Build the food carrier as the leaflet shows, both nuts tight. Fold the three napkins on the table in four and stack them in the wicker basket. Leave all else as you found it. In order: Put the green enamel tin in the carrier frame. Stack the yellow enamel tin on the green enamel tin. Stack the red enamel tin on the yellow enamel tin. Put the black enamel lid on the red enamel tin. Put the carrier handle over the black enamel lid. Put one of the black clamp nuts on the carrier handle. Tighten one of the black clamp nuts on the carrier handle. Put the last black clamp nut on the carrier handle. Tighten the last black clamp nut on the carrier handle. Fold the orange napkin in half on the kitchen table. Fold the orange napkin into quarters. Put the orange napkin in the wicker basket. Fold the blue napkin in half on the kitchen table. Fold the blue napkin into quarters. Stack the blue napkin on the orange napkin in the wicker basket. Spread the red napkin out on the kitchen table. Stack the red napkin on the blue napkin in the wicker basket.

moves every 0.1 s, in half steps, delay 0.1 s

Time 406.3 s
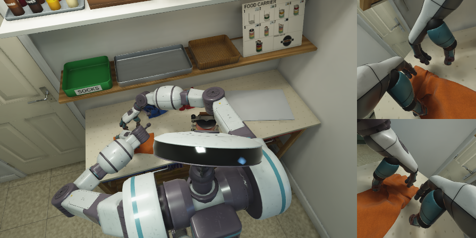C555 R413794442495600498406495465051t521522654i530593655m506593654e542708423 L411799413493600503593507463096t522499654i530382655m505383655e370744309

L452500485504500505500t500490500i500510500m500511500
L450500486502498506500t500491500i500510500m500511500
L452502483503498508500t500491500i500510500m500511500
L454504485503498509500t500492500i500510500m500505500
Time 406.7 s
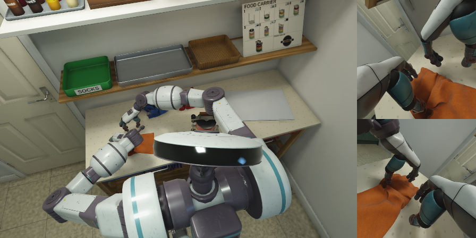C555 R413794442495600498406495465051t521522654i530593655m506593654e541708423 L400799410489599504593512464072t521488654i530395655m506396655e366740303

L466512487503498509500t500492500i500504500m500505500
L482522492503498508500t500499500i500505500m500504500
L494526494t500498500
L499524496i500504499m500501499e502502499
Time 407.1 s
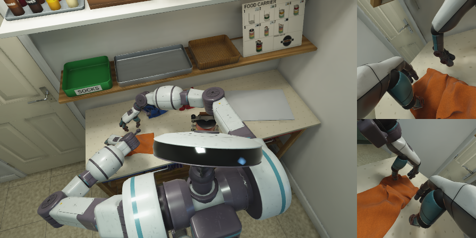C555 R413794442495600498406495465051t521522654i530593655m506593654e541708423 L392801407483598506592518466056t521480654i530403655m506404655e364738299

L499516498t501494499i500505499m500502499
L500506500t500498500i500500499m501500500
L499502503i500498500m500500501
L496500506
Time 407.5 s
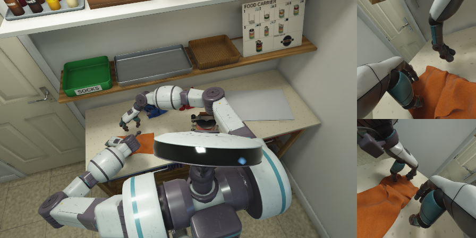C555 R413794442495600498406495465051t521522654i530593655m506593654e541708423 L392805407482598506592519466049t522477653i530408654m506406654e364739299

L493498509t500501500
L490500512
L488500513
L488500513
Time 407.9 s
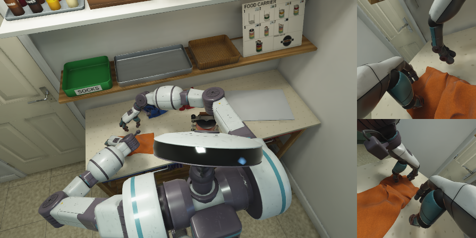C555 R413794442495600498406495465051t521522654i530593655m506593654e541708423 L391804408482598506592519466052t521478654i530406654m506406655e364739299

L488500513
L488500513
L487500511
L488500513
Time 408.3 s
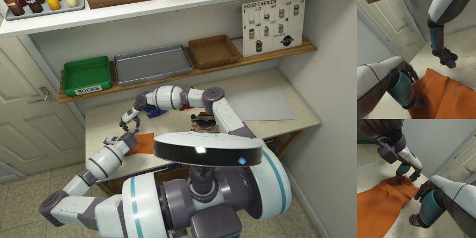C555 R413794442495600498406495465051t521522654i530593655m506593654e541708423 L388805411482598506592519466053t521479654i530406654m506406655e364739300

L488500513
L490500512
L490500508
L494498506
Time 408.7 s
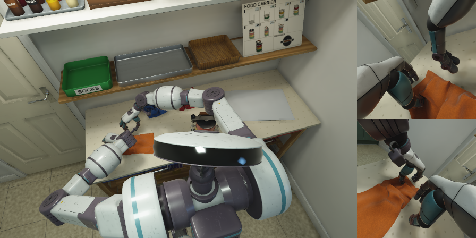C555 R413794442495600498406495465051t521522654i530593655m506593654e541708423 L385805414482598506592519466053t521479654i530406654m506406655e365738301

L497488503
L504478499
L516470490499500496500e492486501
L529470485498500494500
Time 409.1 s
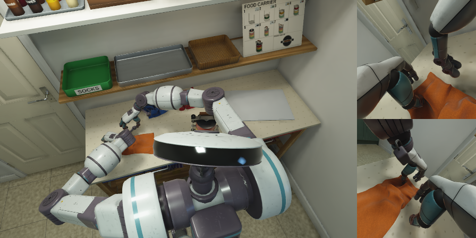C555 R413794442495600498406495465051t521522654i530593655m506593654e541708423 L385802414482598506592519466053t521479654i530406654m506406655e364738301

R500502494 L539476484497498492500
R498504490 L546488481497498492500
R496506484e498496501 L551496482497498492500
R493504479e498496501 L553498481
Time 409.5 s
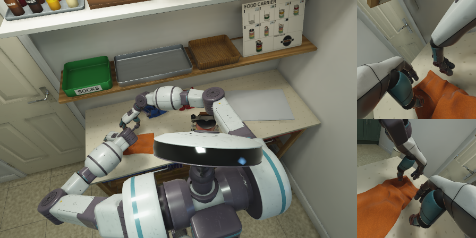C555 R413794441495600498406495465051t521522654i530593655m506593654e542709423 L391798411487599505593514467053t521479654i530406654m506406655e364737302

R491504476e498498501 L551498482496500495500
R494508477499500503500e500502500 L553500481496500495500
R494506479 L551498484499498496500
R494506479 L551498484499498496500
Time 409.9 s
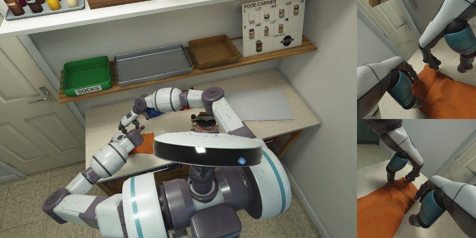C555 R412796436494600498407494465051t521522654i530593655m506593654e541708423 L404797407491600503594510467053t521479654i530406654m506406655e366741303

R495508481 L542502487
R495504487 L531500491499500496500e508508510
L515500495
R499500498
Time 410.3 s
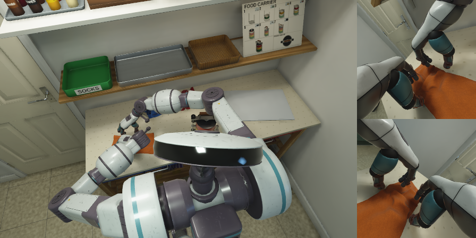C555 R411797432494600498407493465051t521522654i530593655m506593654e541708423 L413797404493600503594507467053t521479654i530406654m506406655e369744305

L500502500498500501500
hold
hold
hold
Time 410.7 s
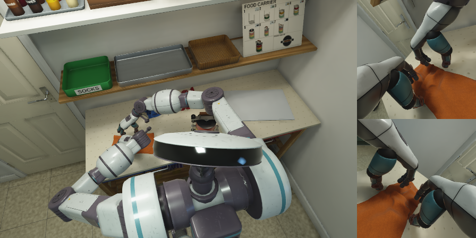C555 R411797432494600498407493465051t521522654i530593655m506593654e541708423 L414797404493600502594507467053t521479654i530406654m506406655e369744306

R500502494 L500500494
R502506487 L500500487
R501510478501500497500 L501500480
R502514476502500495500 L502498476
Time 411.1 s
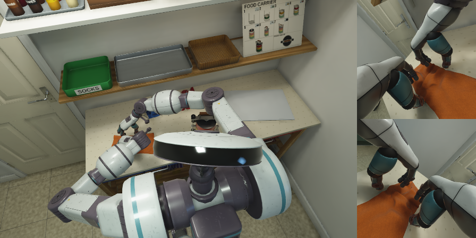C555 R411798430494600498407494465051t521522654i530593655m506593654e541708423 L414797402493600502594507467053t521479654i530406654m506406655e369744305

R499516475502500495500 L503498478
R501522480502500495500 L502500482
R502528487501500496500
R502528493e490508495
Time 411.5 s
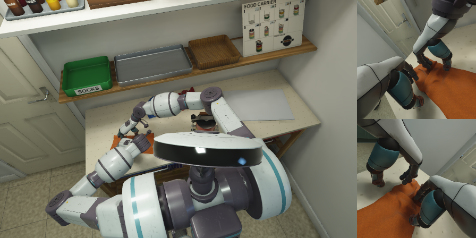C555 R411802426498600499406498465051t521522654i530593655m506593654e540708423 L414797398493600502594507467053t521479654i530406654m506406655e368744302

R501524497
R500516500 L500500500
R499510498
hold
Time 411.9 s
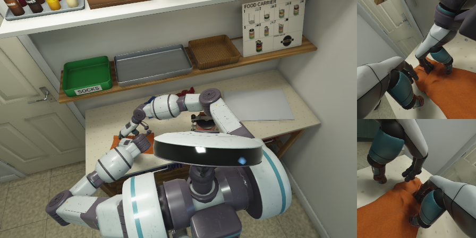C555 R411806425498600499406498465050t521523654i530593655m506593654e538710422 L414797398493600502594507467053t521479654i530406654m506406655e368744301

R499504503 L499500503
R500504506t500501500 L499502504
R500504511500500500500 L499502509
R501504515 L500504511
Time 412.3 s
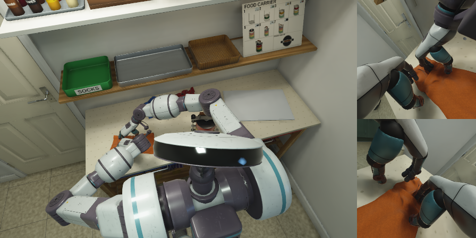C555 R411806425499600499406498465051t522522654i530593655m506593654e538710422 L414797398493600502594507467053t521479654i530406654m506406655e368744302

R500504517 L500504513
R500504517t498500499 L500504511
R500504517 L500502511
R500504517 L500502511
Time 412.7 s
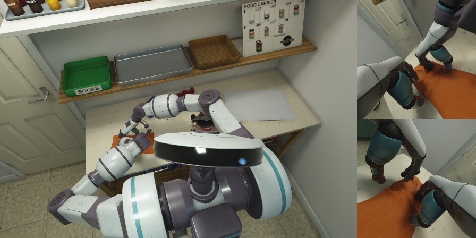C555 R411806428499600499406499465049t523524653i530593655m506593654e537711421 L414798400493600502594507467053t521479654i530406654m506406655e369745303

R500502519t497498500 L500504511
R502502518 L500504511
R501504515 L500504511
R500504511t497498501 L500504511e499496509
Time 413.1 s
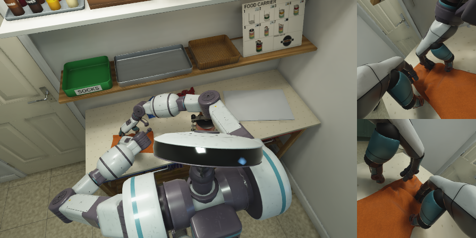C555 R411806432499600499406499465049t522524653i530593655m506593654e537712421 L414798403493600502594507467053t521479654i530406654m506406655e370745304

R500502506 L501504508
Rt498498501 L500500506
R501504504 L499500504
hold
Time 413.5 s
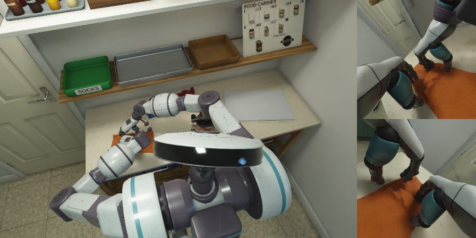C555 R411806432499600499406499465049t521524653i530593655m506593654e537712421 L414799404493600502594507467053t521479654i530406654m506406655e370745306

Rt498497500
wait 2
L500502500504498499500t500498499m500501499
L499504498506494498500t500495499i500502500m500502499
L499506498509488497500t500499500i500501500
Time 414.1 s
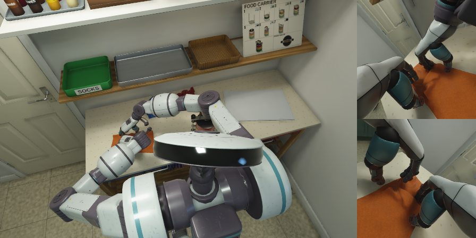C555 R411806433499600499406499465050t521523653i530593655m506593654e537712421 L414799404494600504595507469051t521478653i530406654m506406654e370745306

L499508498512486498500t500499500
Rt499497500 L501512496514486497500t500501500i500501500
L501510496514484497500
L499510498514484497500t500501500
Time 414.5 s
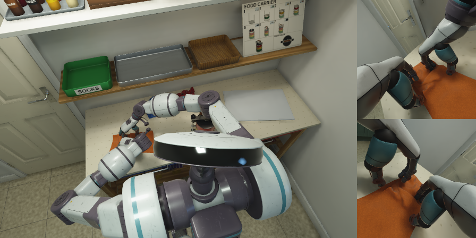C555 R411806433499600499406499465050t521523653i530593655m506593654e537712421 L414801404495599512597507479048t521476653i530407654m506407654e371747303

L499510498514486497500
Rt499497500 L499508498512488498500
L501506497508490497500
hold
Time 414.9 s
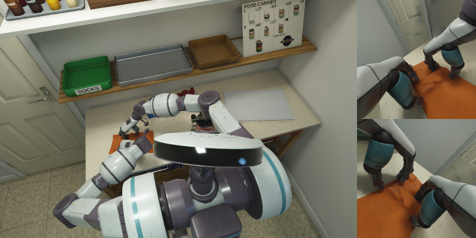C555 R411806433499600499406499465050t521523653i530593655m506593654e537712421 L414802404496598521599507489049t521477653i530408654m506407654e373750300

hold
hold
L499508503
L499516503
R503504503499500503500 L501518502
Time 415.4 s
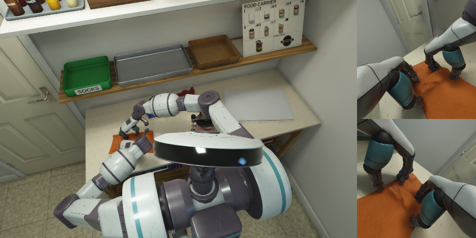C555 R411806433499600499406499465050t521523653i530593655m506593654e537712421 L414803404496598521599506491049t521477653i530408654m506407654e373751300

L500514500
R503506503 L500508500
R501506502t500499501i500498500m500498500 L500506500t500499500i500501500m500501500e496496501
Rt500502500m500499500 Lt500498500m500500501
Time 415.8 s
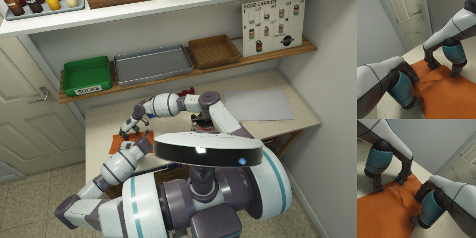C555 R411806433498600499406498465050t521523653i530593655m506593654e537713421 L414806404496598521599506491049t521477653i530408654m506407654e374752299

Rt501508499i500494499m500497499 Lt501492499i500505500m500502500
Rt501517497i500489498m500494499 L498502501501500502500t501482497i500511498m500505499
R501508502t502524495i500485497m500492498 L498502501t502475495i500516497m500509498
Rt502523495i500486497m500492498 Lt502479495i500514497m500509498
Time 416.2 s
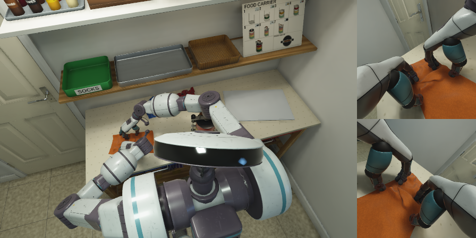C555 R411806433498600499406498465041t522527652i529587654m506590654e537713421 L414806404495598521599507491038t522469652i530413654m506409654e374752300

Rt502517496i500490498m500493499 Lt501487497i500509498m500508499
Rt500507499m500494500 L500500500501500502500t500498500i500503500
Rt499501501i500498500 Lt498517505i500492503m500497502
Rt499498502i500499501 L502502499501500502500m500498502
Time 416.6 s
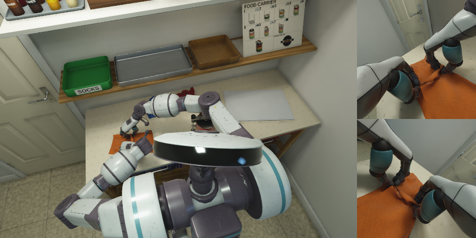C555 R411807433498600499406498465009t524549648i529574651m506582652e537713420 L414807404495598521599507491006t524449648i530426651m506419652e374752300

R502504499t499497502m500498501 Lt498512504i500494503
Rt499496502i500500501 L500502500499500503500t499502501m500499500
R500504500499500503500m500498501 Lt500495500i500503500m500501500
Rm500498500 L501504502501500502500t501488498i500508498m500504499
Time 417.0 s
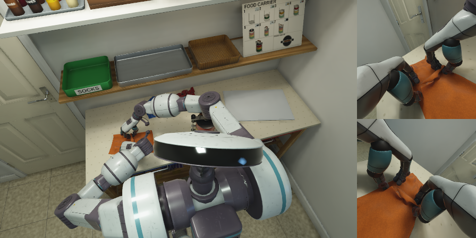C555 R411807433497600499406497465009t522547650i529573652m506579653e537714420 L414806404493597522599509491026t522464653i530418655m506417654e374752300

Rt500497501i500501501 L501506502501500502500t501483496i500510497m500506499
Rt500495501m500499500
R500506500t500494502i500502501 Lt500494498i500503499
Rm500500501 L500502500t499502501i500499501
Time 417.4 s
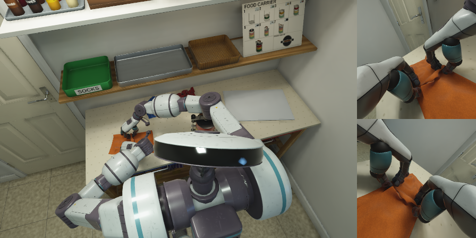C555 R411806433496600499406496465009t522546651i529573653m506578653e538714420 L414807404492597522599510491005t523450650i530428652m506421653e374752301

Rt500500501i500499500m500498500 Lt500497499i500503499m500504499
Rt501509498i500493498m500495499 L502502499500500500500t501488496i500509497m500507498
Rt502517494i500487496m501492498 Lt502486495i500510496
Rt502518494i500487496m501492498 L501500502t501489496i500508498m500505499
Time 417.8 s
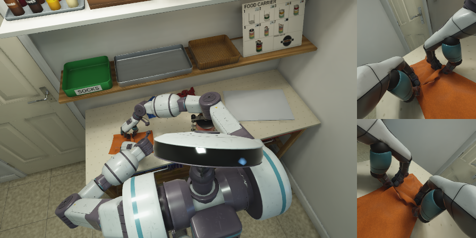C555 R411806433496600499406496465008t522546651i529572653m506576654e538714420 L414807404492597522599510491000t523446649i530430652m506424653e374752300

Lt501492497i499507498
Ri500489496m500495498 Lt500499500i499503500m500499501
Rt502515494m500494498 Lt501497500i499505499m500500501
Ri499488496 Lt499511504i500495502m500496502
Rt502516494 Lt499507504i500498502m500500502
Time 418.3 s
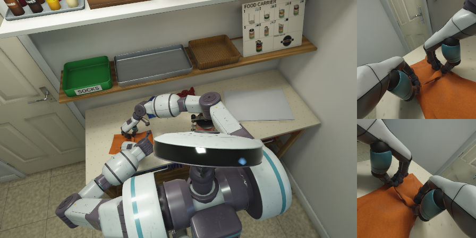C555 R411807433496600499406496465000t522551650i530569653m506572653e538714420 L414807404492597522599510491000t522445649i529430653m506428652e375752301

Lt499504503i500500502m500501502
Rt502517494i500487495m500494498
Lt500496501i500506500m500504501
Lt500496500i500506499m500504500
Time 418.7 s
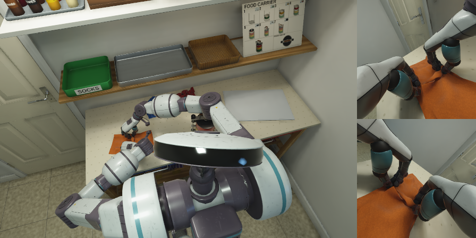C555 R411807433496600499406496465000t522551651i529568653m506571653e538714420 L414806404492597522599511491002t521451653i529429655m506429654e374752301

Rt502517493m500493498 Lt500495500i500507500m500505500
Rt502518493i499486495 Lt500495500i500506500m500506500
Li500507499
Lm500507499
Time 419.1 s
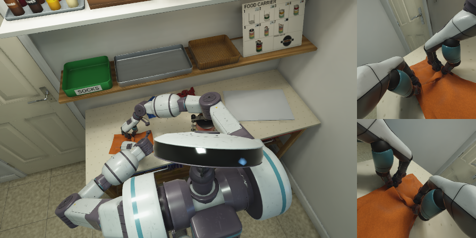C555 R411806433496600499406496465000t523551651i530568653m505570653e538714420 L414806404491597522599511491000t521449654i529434656m506431655e374752301

Rm501493497 Lm500508499
Ri499486494 Lt501492497i500506498m500504498
Lt502482494i500512496m501506497
Lt504473490i499517493m501509495
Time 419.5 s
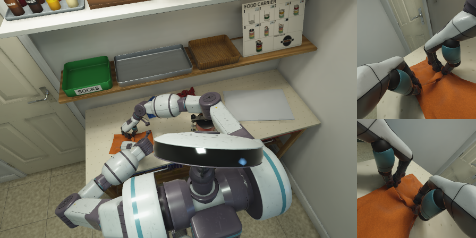C555 R411806433496600499406496465000t522550651i530568654m506570653e538714420 L414806404491597522599511491000t520450655i530436655m505434656e374752301

Lt504469487i498520491m501509495
hold
Lt505472488
hold
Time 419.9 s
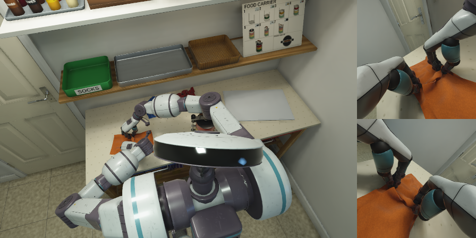C555 R411806433496600499406496465000t522550651i530568654m506570653e538714420 L414807404491597522599511491000t520445653i533437655m506437653e374752301

Li495519492
hold
Li495518492
hold
hold
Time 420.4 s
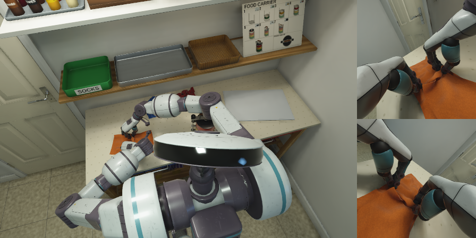C555 R411806433496600499406496465000t522550651i530568654m506570653e538714420 L414807404492597522599511491000t519444653i534440654m506437653e374752301

hold
L498498501i498518492
L498492501t506475490m501507497
L498488501t505489495i499502499m500499499
